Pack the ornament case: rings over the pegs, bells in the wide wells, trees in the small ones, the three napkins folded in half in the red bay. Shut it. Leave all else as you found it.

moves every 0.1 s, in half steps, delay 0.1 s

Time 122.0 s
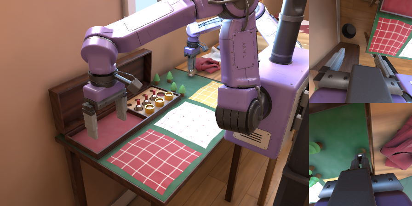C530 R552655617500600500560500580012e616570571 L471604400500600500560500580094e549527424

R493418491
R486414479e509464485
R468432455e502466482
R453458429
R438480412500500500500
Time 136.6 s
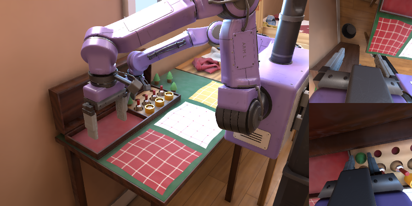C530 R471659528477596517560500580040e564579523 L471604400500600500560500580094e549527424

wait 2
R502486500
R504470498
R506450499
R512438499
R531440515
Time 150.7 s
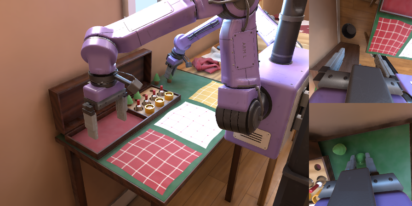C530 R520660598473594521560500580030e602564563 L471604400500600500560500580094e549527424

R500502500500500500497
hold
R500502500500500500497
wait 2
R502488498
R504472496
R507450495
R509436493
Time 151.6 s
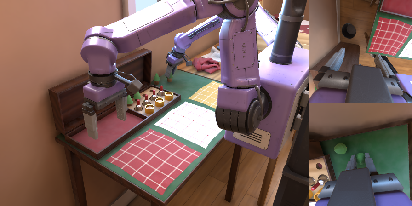C530 R521656597473594521560500580029e604562562 L471604400500600500560500580094e549527424

R507422489e533466493
R502418480
R484434460
R464456438
R447480423498500498500
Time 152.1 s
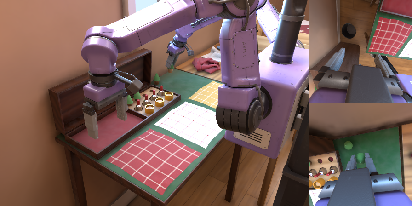C530 R519641591472594521560500580029e607554558 L471604400500600500560500580094e549527424

R440492418
R436498418e445498465
R436500418e445500463
R438500418e445504463
R438500418
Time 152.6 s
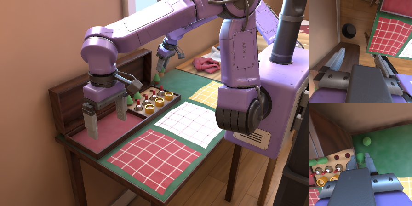C530 R506640574473594520560500580029e596553550 L471604400500600500560500580094e549527424

R438500416
R438500418
R441500422498500500500
R446504431
R457518448
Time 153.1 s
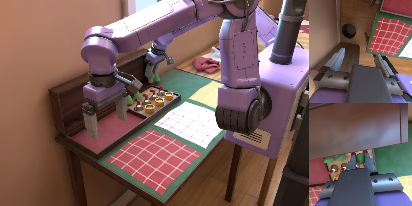C530 R493641556474595520560500580029e584555540 L471604400500600500560500580094e549527424

R467534465
R480548482e472530495
R488550495e480530502
R496546500500500500500e485524505
R500540500
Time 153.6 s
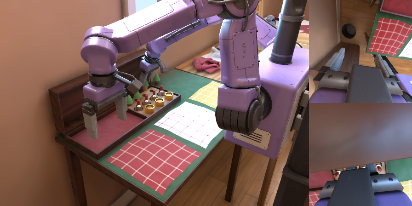C530 R488649552474595519560500580029e579560538 L471604400500600500560500580094e549527424

R500528500
R500522500
R500512500
hold
hold
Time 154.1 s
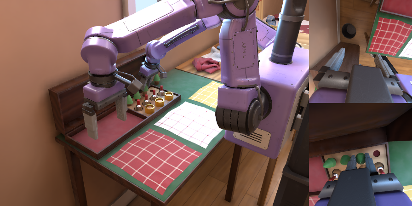C530 R488654552474595519560500580029e577563538 L471604400500600500560500580094e549527424

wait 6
R500506502
R500510502
R502516502
R502516500
R502516500
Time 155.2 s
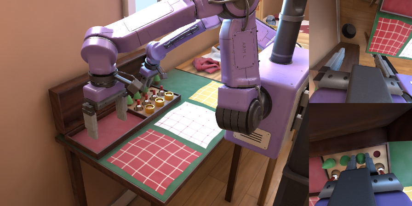C530 R488656552474595520560500580029e576564538 L471604400500600500560500580094e549527424

R500514500
R500510500
hold
R500502500
hold
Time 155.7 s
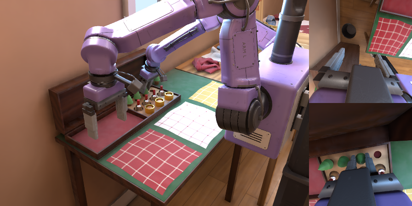C530 R488658552474595520560500580029e576564538 L471604400500600500560500580094e549527424

hold
R500502500500500500511
hold
hold
hold
hold
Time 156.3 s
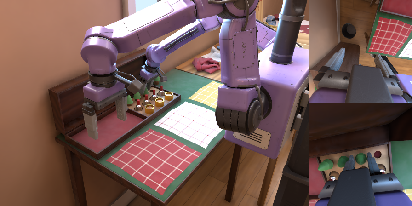C530 R488658552474595520560500580040e576565538 L471604400500600500560500580094e549527424

hold
R502484500
R504468498
R509448495
R514440497
R529444517500496500500
R544456540500492500500e551468535
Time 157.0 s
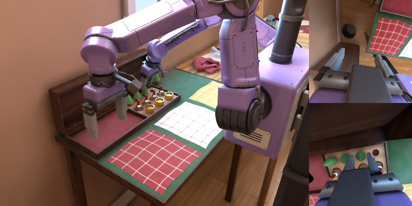C530 R490651552474595520560500580040e578560537 L471604400500600500560500580094e549527424

R558476564500490500500e561476552
R563490576500488500500e563486558
R565496580500488500500e563492556
R565500580502488500500e565496554
R565500580502488500500
